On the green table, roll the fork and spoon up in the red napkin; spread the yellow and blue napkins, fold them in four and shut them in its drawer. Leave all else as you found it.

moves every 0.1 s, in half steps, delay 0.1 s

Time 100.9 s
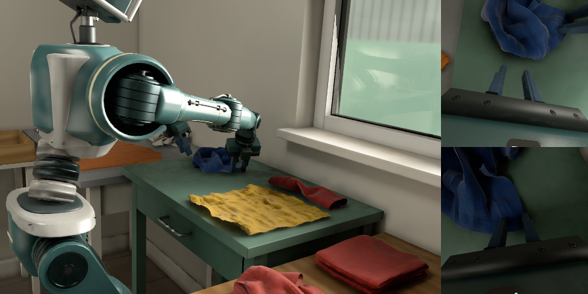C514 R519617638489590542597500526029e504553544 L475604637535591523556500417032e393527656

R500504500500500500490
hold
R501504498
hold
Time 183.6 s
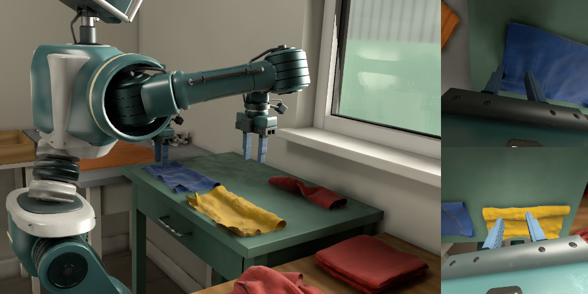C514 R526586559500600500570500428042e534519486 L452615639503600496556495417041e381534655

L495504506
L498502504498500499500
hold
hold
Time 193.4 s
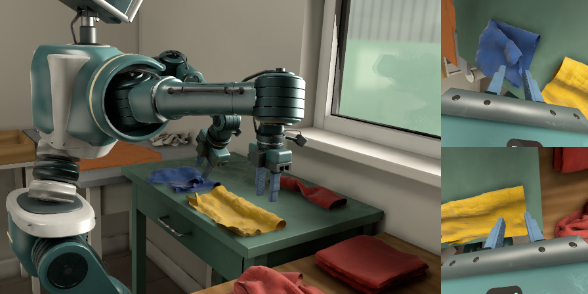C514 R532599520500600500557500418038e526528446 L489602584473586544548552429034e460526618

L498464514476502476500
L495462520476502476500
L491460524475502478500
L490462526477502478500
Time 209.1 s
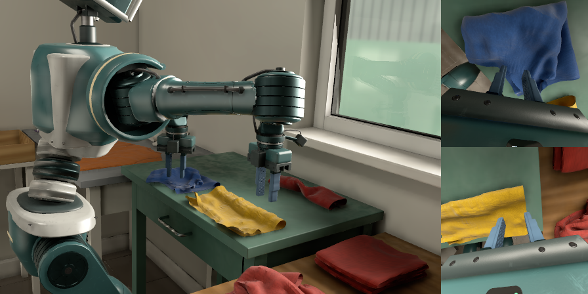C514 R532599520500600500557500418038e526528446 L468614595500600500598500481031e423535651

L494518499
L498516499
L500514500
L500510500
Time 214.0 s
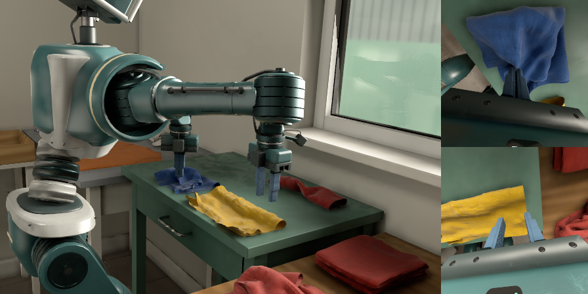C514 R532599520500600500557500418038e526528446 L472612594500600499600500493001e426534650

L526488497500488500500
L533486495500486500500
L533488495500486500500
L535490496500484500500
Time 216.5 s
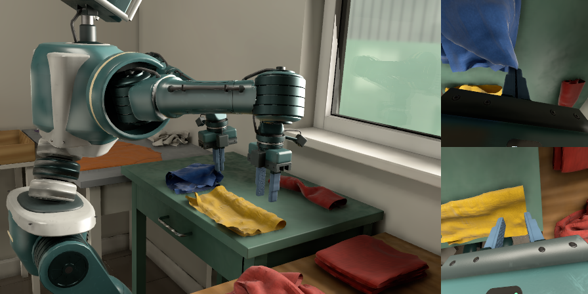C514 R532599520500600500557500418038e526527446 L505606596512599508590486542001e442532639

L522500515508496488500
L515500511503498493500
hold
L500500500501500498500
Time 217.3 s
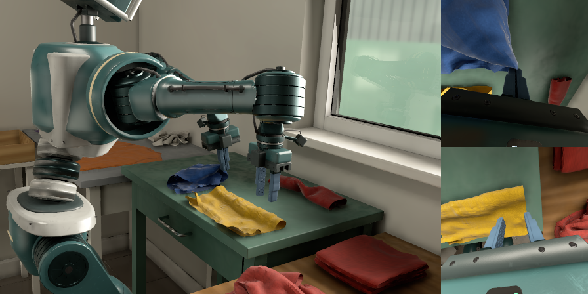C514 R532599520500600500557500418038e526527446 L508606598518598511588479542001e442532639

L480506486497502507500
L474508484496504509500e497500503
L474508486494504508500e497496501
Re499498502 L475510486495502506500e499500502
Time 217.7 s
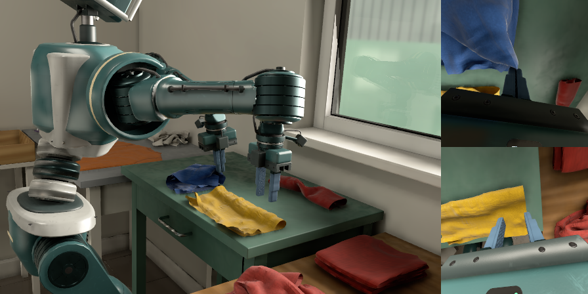C514 R532599520500600500557500418038e526528446 L503607595513599508590485541001e442532640

L476512485497502507500
L478512485497500505500
L480516486496500505500
L481518489496500505500
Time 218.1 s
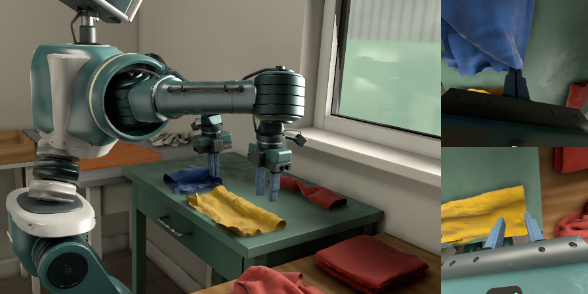C514 R532599520500600500557500418038e526527446 L498610592509599505591490541001e442534640

L483518490497500505500
L488512492498500504500
hold
hold
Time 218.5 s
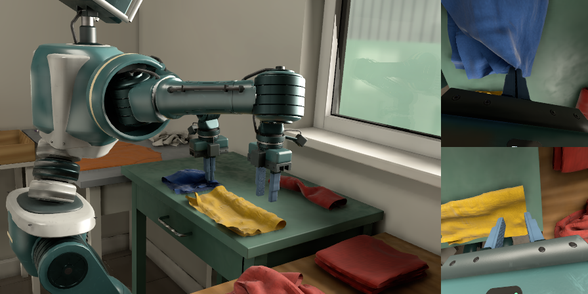C514 R532599520500600500557500418038e526527446 L496613591506600504591493540001e442535640

hold
L502502501500500500523
hold
L500502500
L500498500
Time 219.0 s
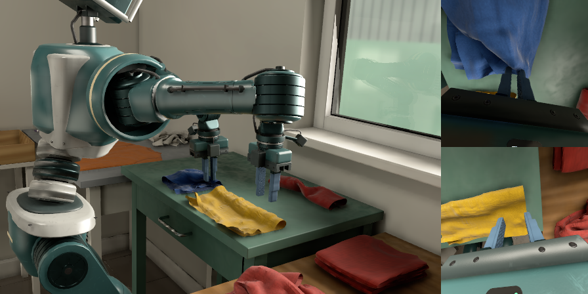C514 R532599520500600500557500418038e526527446 L496613591506600504591493540021e442535640

L498488499500504500500
L496476498500508500500
L495466497500508500500
L493460497500510500508
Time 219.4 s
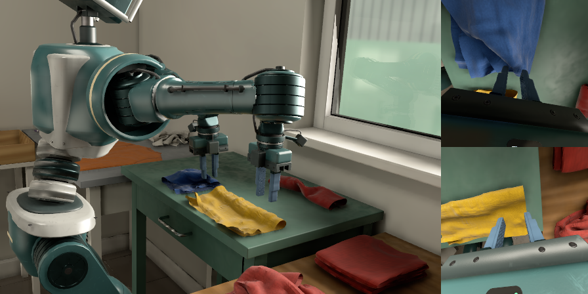C514 R532599520500600500557500418038e526527446 L495609590506600504593493537024e441533641

L492464494502516501500
L487472490501522503500
L485476484501524503500
L481478480502526501500
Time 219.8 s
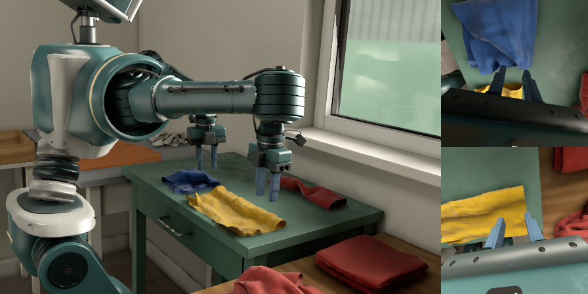C514 R532599520500600500557500418038e526527446 L493602589506600503597494523032e440530641

L477484474502526501500e501484498
L477486474502524501500e505484494
L485492484
L494498495500506500500
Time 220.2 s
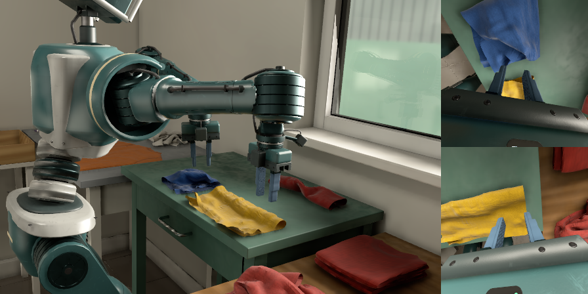C514 R532599520500600500557500418038e526527446 L488599584506600504600493508032e440527640

hold
L500500500
L500502500499502502497
L498510504499514502497
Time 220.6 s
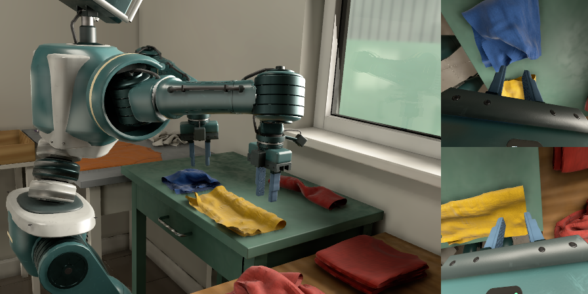C514 R532599520500600500557500418038e526527446 L488599584506600503600494506029e440527641

L495518506498526504500
L491522509497532505500
L491522509497534505500
L493522510498536504500
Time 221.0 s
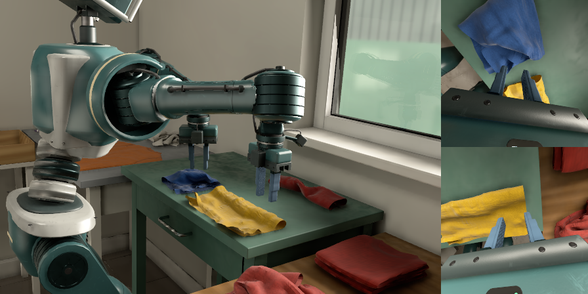C514 R532599520500600500557500418038e526527446 L487603585504600501599496488029e439529642

L493524510500536504500
L493524510500534504500
L492520507498532504500e497502503
L495512506498520504500e497500503
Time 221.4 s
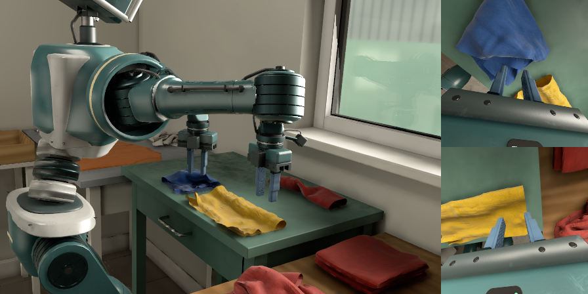C514 R532599520500600500557500418038e526527446 L486608587501600500593499463029e438532643

hold
L500502500
hold
L500500500500502500516
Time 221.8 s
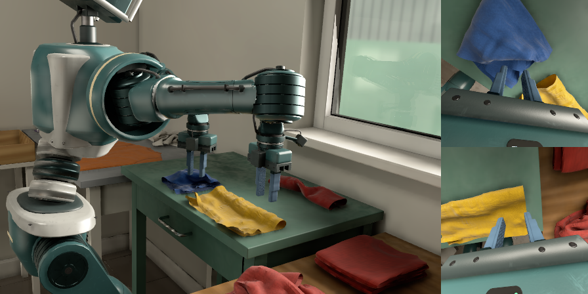C514 R532599520500600500557500418038e526527446 L485609588500600500591500458029e438532643

L502500501500516500500
L504498500500530500500
L506496501500538500500
L508496502500540500500
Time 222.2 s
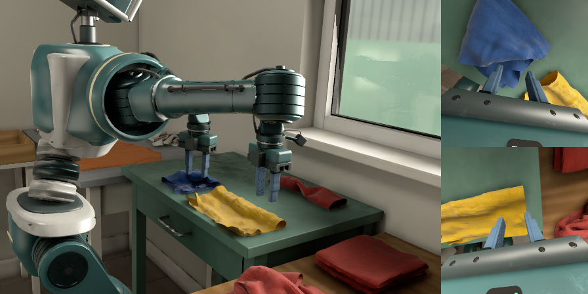C514 R532599520500600500557500418038e526527446 L486608588500600500582500442045e438532643

L507498503500538500500
L508500502500538500500
L506500501500538500500
L506498501500540500500e503492497
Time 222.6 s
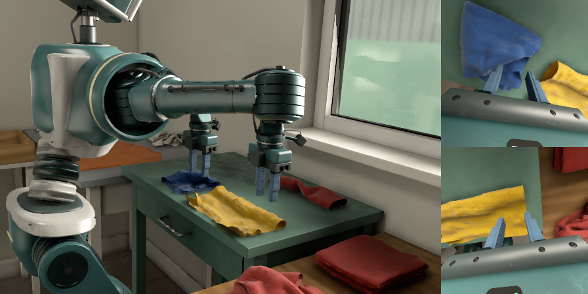C514 R532599520500600500557500418038e526527446 L488608588500600500562500422045e439533642

L505498503500540500500
L507498503500538500500
L507500503500538500500
L505500503500538500500
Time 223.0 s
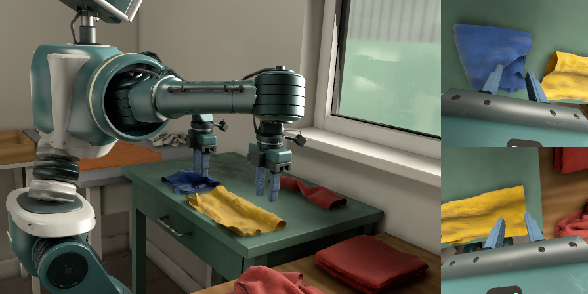C514 R532599520500600500557500418038e526527446 L489608589500600500538500407045e439532642

L506500501500538500500
L506498501500538500500
L506500501500538500500
L505500503500538500500
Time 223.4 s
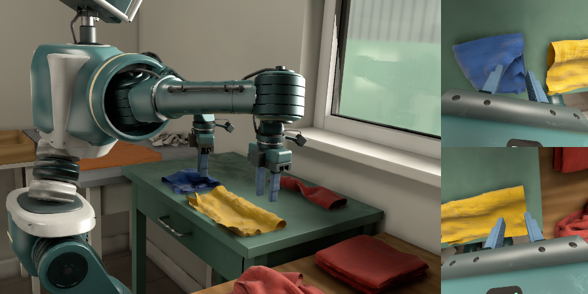C514 R532599520500600500557500418038e526527446 L490608589500600500511500401045e439532642

L507500503500538500500e503496497
L507500503500540500500e503496497
L506500501500540500500e503496497
L506500501500538500500
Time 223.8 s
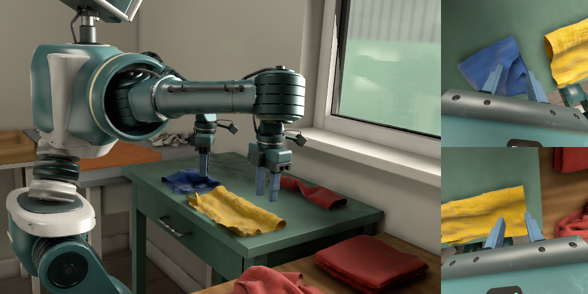C514 R532599520500600500557500418038e526527446 L491608590500600500482500402045e440532641

L506500501500538500500
L507500503500540500500
L507502503500540500500
L507502503500540500500
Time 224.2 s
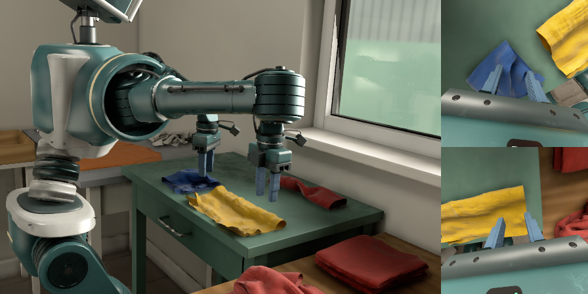C514 R532599520500600500557500418038e526527446 L493608590500600500455500411045e441532641

L506502501500540500500
L508504502502538501500
L507506503502538501500e507498494
L507506503500540500500e503496497
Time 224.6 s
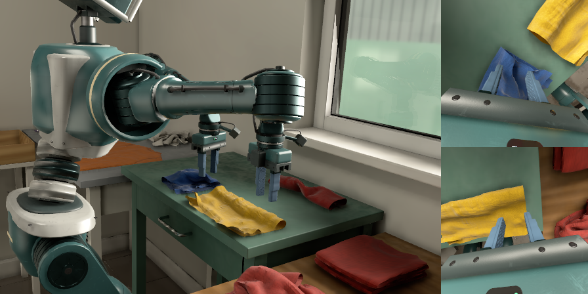C514 R532599520500600500557500418038e526527446 L494609590500600501432500427045e442533640

L507504503500540500500
L506506501500540500500
L504506500500540500500
L504506500500540500500
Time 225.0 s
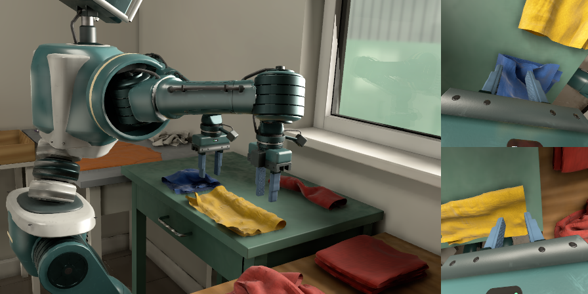C514 R532599520500600500557500418038e526527446 L496610591500600500414500450045e442533639

L504506502500540500500
L502508501500536500500
L502510501500522500500
L500514500
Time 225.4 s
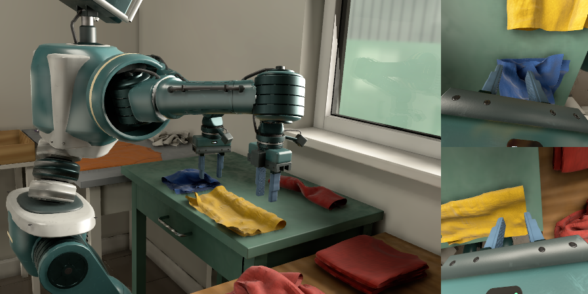C514 R532599520500600500557500418038e526527446 L496611591500600501404500472045e443535639

L500518500500502500500
L499520502
L499520502
L500518500
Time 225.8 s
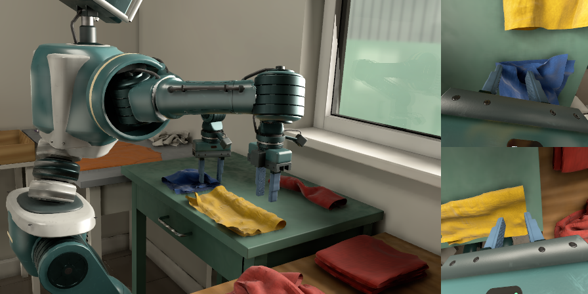C514 R532599520500600500557500418038e526527446 L496615591500600500404500473045e443537639

L500516500
L500512500e503500497
L500510500
L500508500
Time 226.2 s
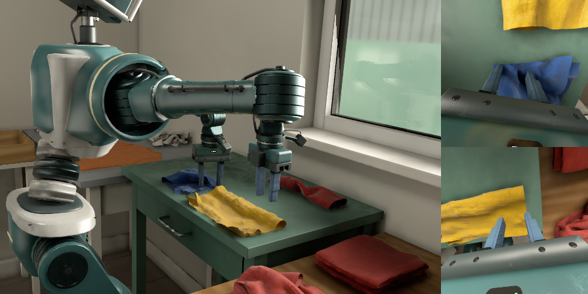C514 R532599520500600500557500418038e526527446 L496618591500600500404500473045e444537639

hold
hold
L498504499500494500505
L495504496500488500511
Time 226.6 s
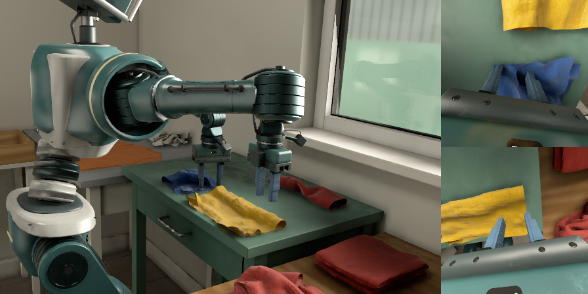C514 R532599520500600500557500418038e526527446 L496618591500600500404500471049e443538639

L494504495500488500500
L492502494500488500507
L492504494500490500500
L492504494500490500506
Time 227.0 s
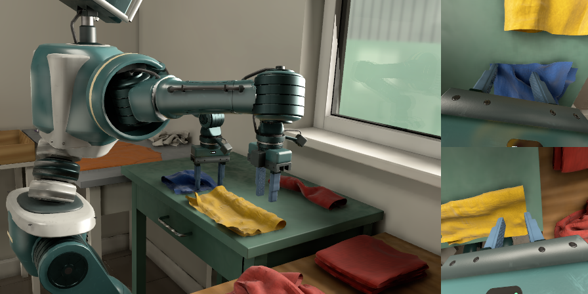C514 R532599520500600500557500418038e526527446 L495618590500600500407500463063e443538639

L494502495499490502500
L494504495500492500506
L494504495500492500500
L494502495500494500500
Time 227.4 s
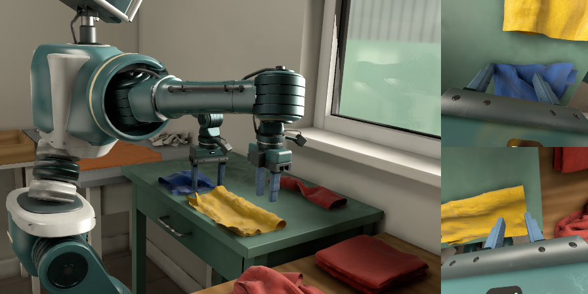C514 R532599520500600500557500418038e526527446 L494618589500600500409500458074e443538639

L495502496500496500500
hold
hold
hold
L499492497
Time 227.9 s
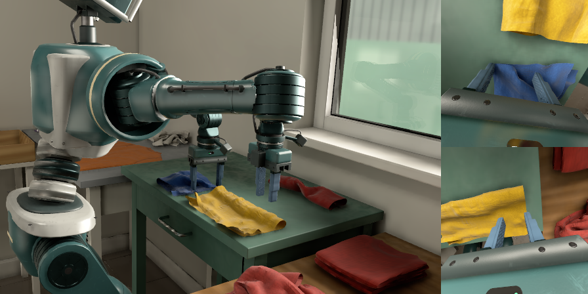C514 R532599520500600500557500418038e526527446 L493618588500600500410500456074e443538639

L500482496502500501490
L503474493500496500490
L503470488500494500490
L501466489500492500500
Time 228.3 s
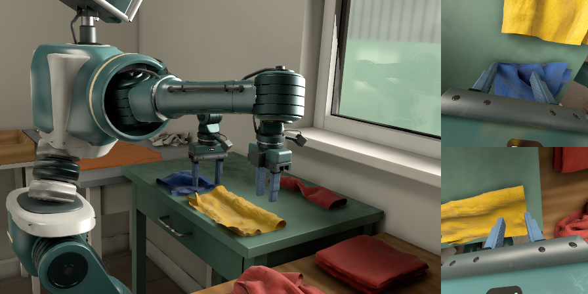C514 R532599520500600500557500418038e526527446 L494614587500600500411500454060e444536639

L499462488500492500490
L493454490500490500500e497470501
L484448491500490500500e491464505
L477438494500488500500e486458507
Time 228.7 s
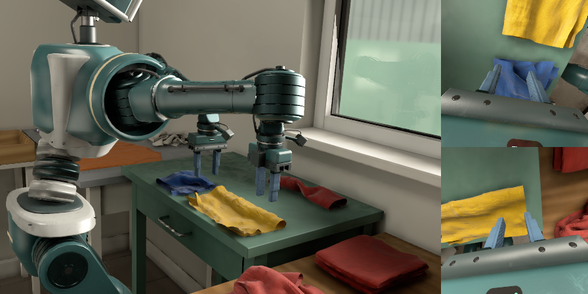C514 R532599520500600500557500418038e526527446 L493606585500600500414500449050e444532638

L474434495500488500500e479464512
L482454496e485476509
hold
hold
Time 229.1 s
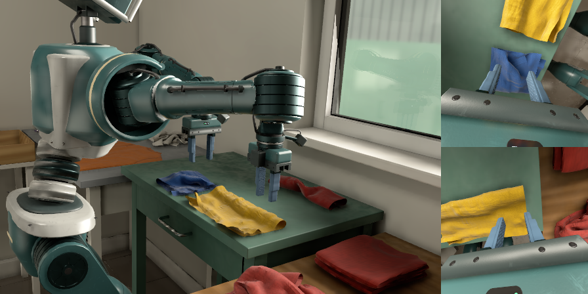C514 R532599520500600500557500418038e526527446 L488595584500600500417500444050e440525640

hold
L492508498500514500483
L484514497500528500500
L482518496500534500500
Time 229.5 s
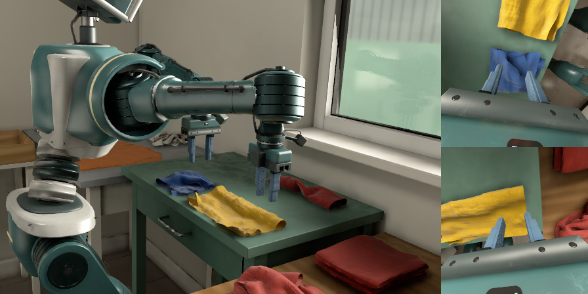C514 R532599520500600500557500418038e526527446 L487597584500600500412500452036e440526641

L484518497500534500500
L484518497500534500500
L484518497500536500500
L486518498500536500500
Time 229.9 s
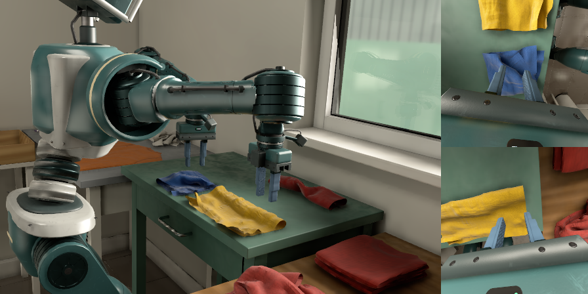C514 R532599520500600500557500418038e526527446 L483600583500600500403500476033e439528642

L487520499500534500500
L487520499499534502500
L489520499500534500500e500504500
L491520500500534500500
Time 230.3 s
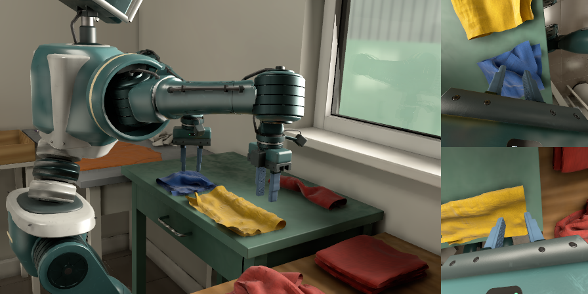C514 R532599520500600500557500418038e526527446 L481604583500600500400500498033e438530642

L491520500500534500500
L491522500500534500500
L493520501500534500500
L495522502500534500500
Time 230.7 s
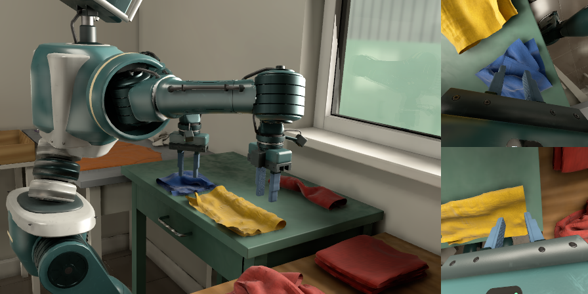C514 R532599520500600500557500418038e526527447 L479609583500600500403500526033e438532643

L497522503500532500500
L498522504500520500500
L498522504
L498524504
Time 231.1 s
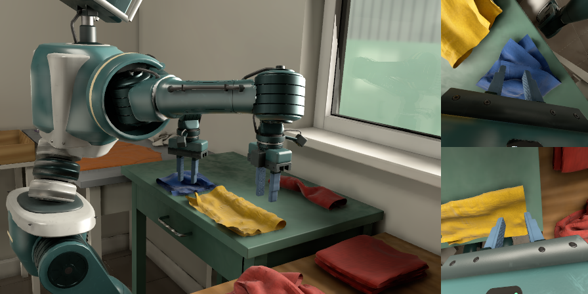C514 R532599520500600500557500418038e526527447 L479613583500600500408500540033e438535643

L499524502500500500500
L499514502
L500504500
hold
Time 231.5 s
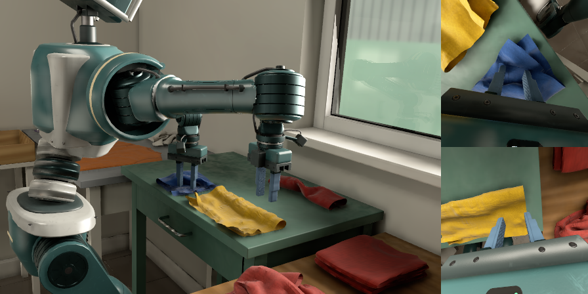C514 R532599520500600500557500418038e526527447 L478617584500600500408500540033e438537643

hold
L500504500
L500510500
L500512500
L500510500
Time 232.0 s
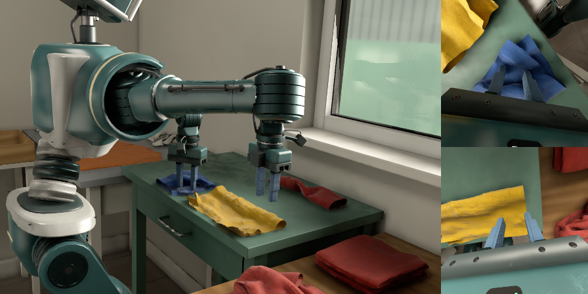C514 R532599520500600500557500418038e526527446 L478618584500600500408500540033e438538642

L500506500
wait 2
L499504502502500501493
L500504500
hold
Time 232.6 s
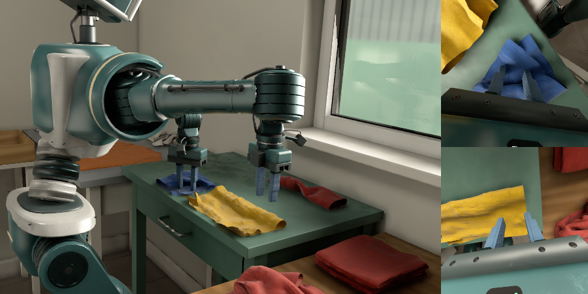C514 R532599520500600500557500418038e526527447 L478618584501600500408500540032e438538642

hold
L499504502499500502496
hold
hold
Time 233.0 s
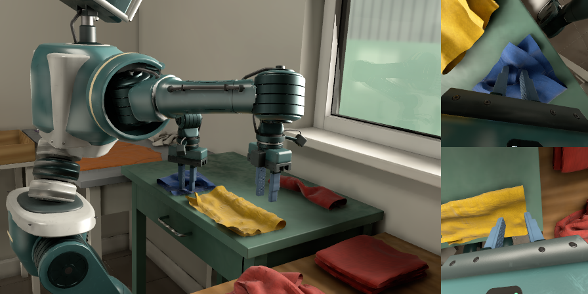C514 R532599520500600500557500418038e526527447 L479618584500600500408500540023e439538642

L500504500
L500504500500500500495
hold
hold
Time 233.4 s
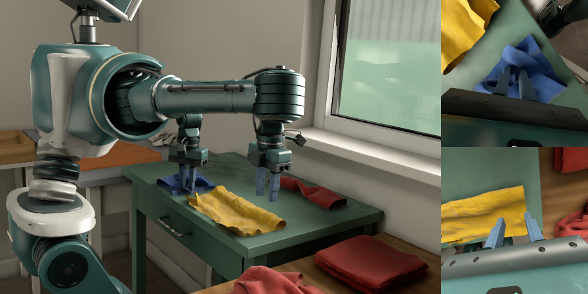C514 R532599520500600500557500418038e526527447 L479618583500600500408500540018e439538642

hold
L500504500502500501495
Le506494496
hold
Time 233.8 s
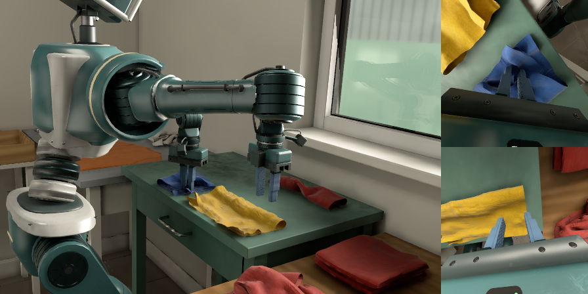C514 R532599520500600500557500418038e526527447 L479618583500600501408500540013e439537642

hold
hold
L500504500500500500496
hold
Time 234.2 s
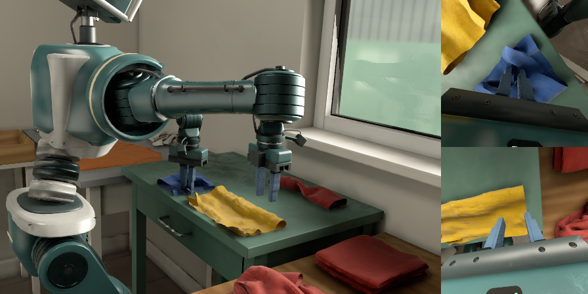C514 R532599520500600500557500418038e526527446 L479618583500600501408500540009e439537642

L500504500
hold
L500504500499500502497
hold
L503504499500500500504
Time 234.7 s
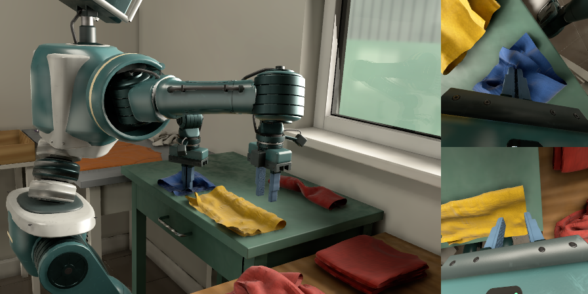C514 R532599520500600500557500418038e526527446 L479618583500600500408500540003e439537642

hold
L500504500500500500495
L500504500
hold
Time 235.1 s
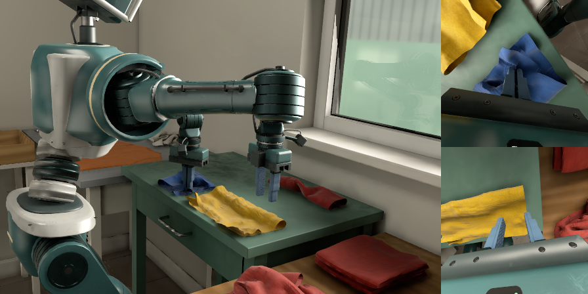C514 R532599520500600500557500418038e526527446 L479618583500600500409500540002e439537642

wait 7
L500492500500504500500
L498480499500508500500
L497474497500510500500
L495478497500510500500
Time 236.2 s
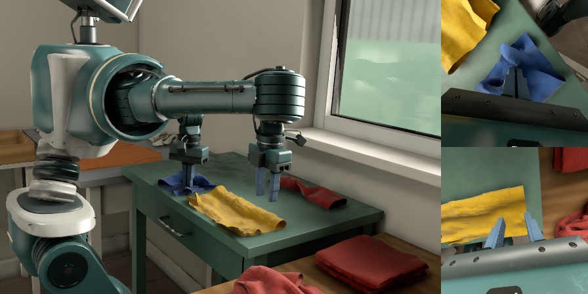C514 R532599520500600500557500418038e526527446 L479615583500600500410500545002e439535642

L495484497500516500500
L492488494500522500500
L488490492500526500500
L484492491500526500500
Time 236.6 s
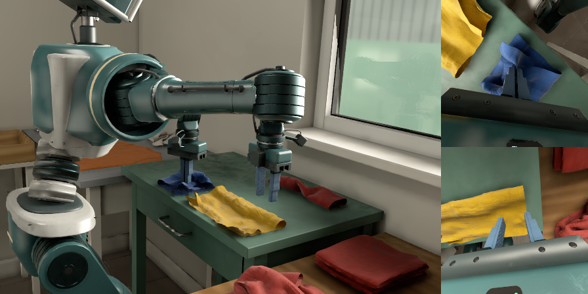C514 R532599520500600500557500418038e526527446 L477612582500600501418500557002e439533642

L484496491500526500500
L484498488499526502500
L484500488499526502500
L483502490500524500500
